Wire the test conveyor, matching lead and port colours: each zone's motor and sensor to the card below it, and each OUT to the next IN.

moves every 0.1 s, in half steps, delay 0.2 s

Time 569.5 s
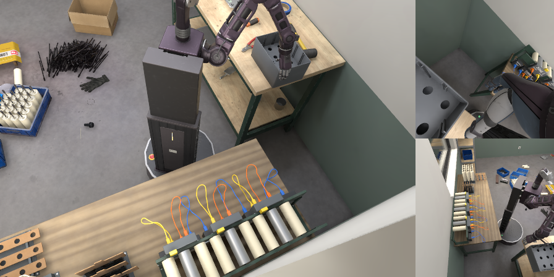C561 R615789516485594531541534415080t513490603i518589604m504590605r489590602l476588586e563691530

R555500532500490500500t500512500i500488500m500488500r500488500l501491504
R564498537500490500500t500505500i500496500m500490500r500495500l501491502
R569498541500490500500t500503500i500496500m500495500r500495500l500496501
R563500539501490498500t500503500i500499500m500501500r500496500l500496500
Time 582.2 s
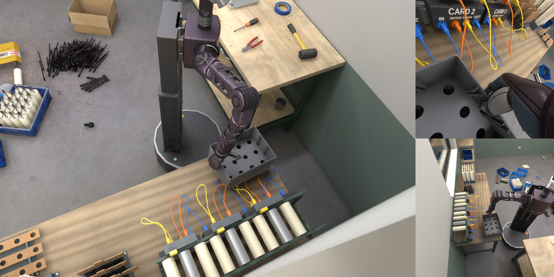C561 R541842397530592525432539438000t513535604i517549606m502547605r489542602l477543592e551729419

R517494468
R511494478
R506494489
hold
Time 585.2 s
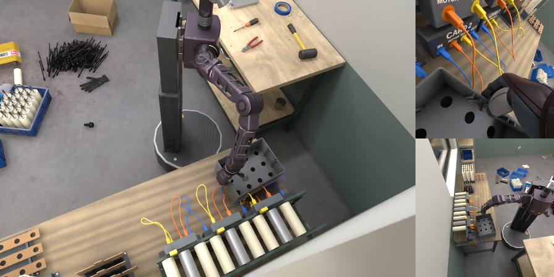C561 R550843378535592516418539458000t509534604i517545605m504548606r487548604l476543591e558738420

Rt506533482i499480489m503485492r502488494l500499500
R498492499504506493500
R501492498504510493500t507534481m504484491
R501492496502514492500
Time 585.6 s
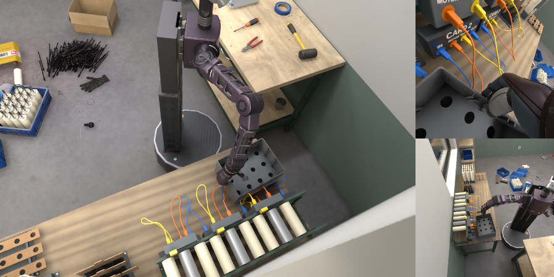C561 R550843378535592516418539458001t510533604i517545605m500548606r489547603l476543591e558738421

R502494494502518492500
R502494492502520492500m501486493r502489494l499498500
R502492492503520490500
R502492492503520490500
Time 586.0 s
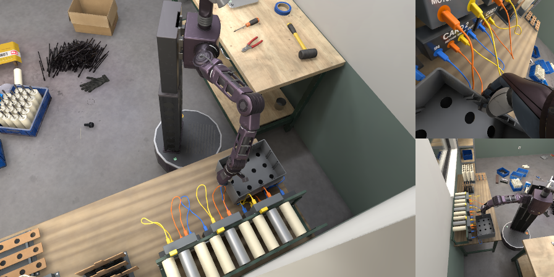C561 R550843378536592514415539463001t510533604i517545604m504548605r489548603l476544592e559739421

R502492492502520492500t509534481i500482490m504483491r501490495
R502492492501520492500
R503492490501518490500
R502494492501514490500t511535481m500488494r502490495
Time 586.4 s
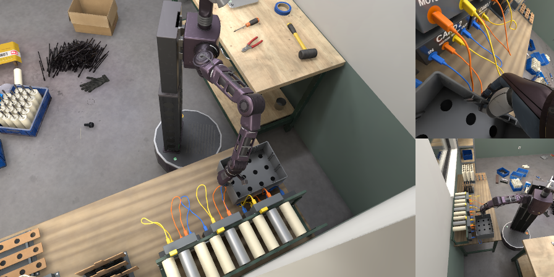C561 R550843376537592511412538473001t508533604i517544604m503548606r489548603l475546593e560741422

hold
R504492495i500484492m498489495l501494498
hold
R503492497503508490500t512535481m499488494r501490495l501493497
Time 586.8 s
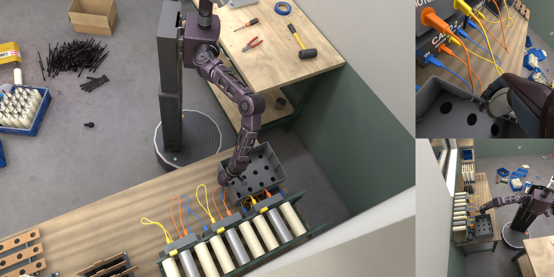C561 R550843376537592509411538477000t508532604i516543604m506547605r489549602l476548593e561741422

Rt513535481m501485492l501492497
hold
R501494496501508490500
R502494494497512491500i500485492m500487493r502491496
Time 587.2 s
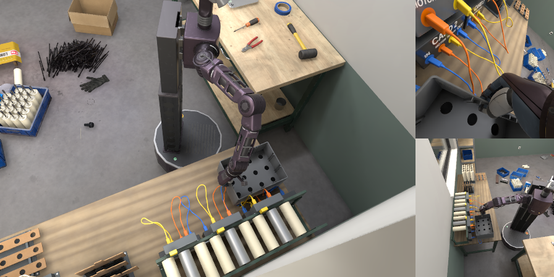C561 R551843376537592509410538478000t509533604i517543604m504548606r488550602l476548593e561741422

R502494494495516490500
R504494495493520489500t514535480m498488494
R504496495493520489500
R506496496492520491500
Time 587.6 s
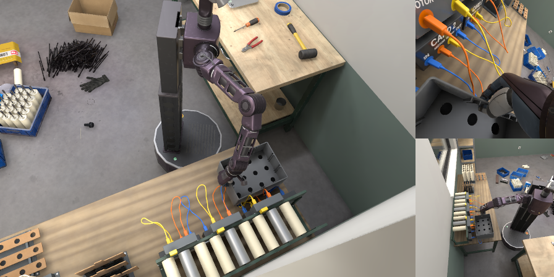C561 R550843376538593505410538479000t509532604i516543604m507547605r489550602l476549593e561741422

R506496496493520489500t515536479i501487493m500487493r501491496l500489497
hold
Rt517537479i501489495l499489497
hold
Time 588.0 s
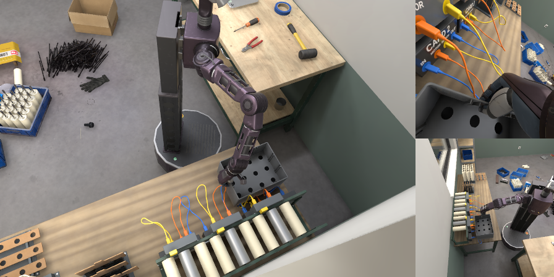C561 R551843375538593497408537484000t507532604i516541603m503548606r489551602l477551593e563742424

hold
R506496496499510489500
R506498496499510491500t518538478i502490495r501492497l498488497
R506500496499512491500
R506502494499512491500t518538477i502491495l497489497
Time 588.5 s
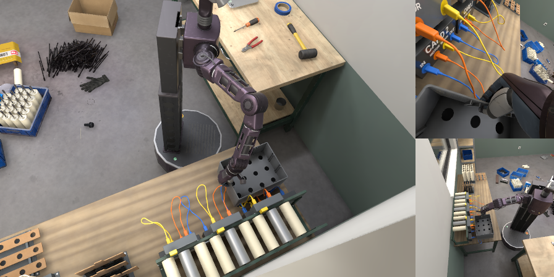C561 R551844375538592495408537485000t507532604i515541603m502548606r489551602l477551594e564742424

R506504494499512491500
R506506494499512491500i501492496r501493497l495489497
R509506492498512493500
R509508492498512493500i499495497
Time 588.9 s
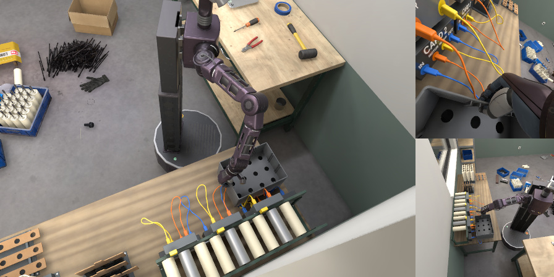C561 R550844375537593492408536487000t506531604i517540602m502547605r489551601l477552594e565744424

R500496500505500491500t519539476i499495498
R500496500505498491500t512539476i499488493m502488494r501497499l500490497
Ri500487492
Rt511538477i499486492
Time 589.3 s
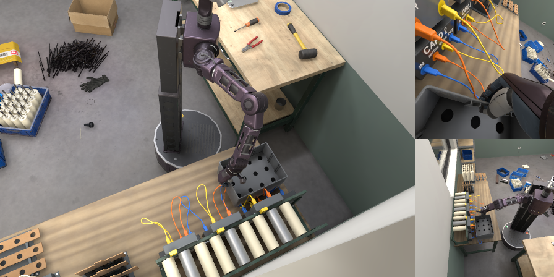C561 R551844375538592493408536484000t507532604i517541603m502548605r489551601l477552594e564744424

hold
R501496498
hold
R501498496504506495500
R502500494506506496500
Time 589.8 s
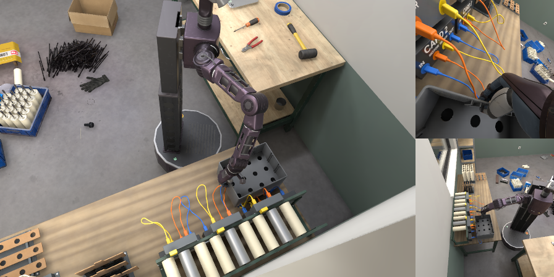C561 R551844375538592493408537485000t506533603i518540603m504548605r490552601l478552594e564743424

R504500495508508494500
R504502495t514537477l499490498
hold
hold
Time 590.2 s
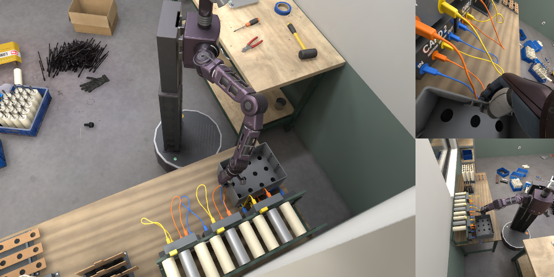C561 R551845375537593495408536488000t505533603i518540603m504548605r490552601l478553594e564744424

R500496500502500492500
hold
hold
hold
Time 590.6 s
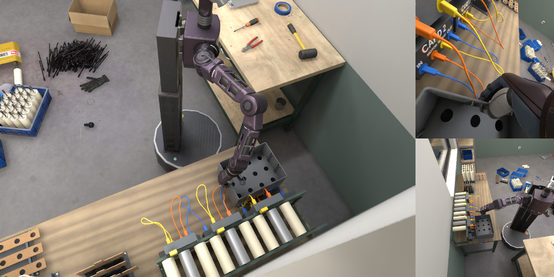C561 R551844375538592495408537487000t506533603i518540603m504548606r490552602l478553594e563743423

hold
R499494502502500492500
hold
Rt515537478m500486493r500495498
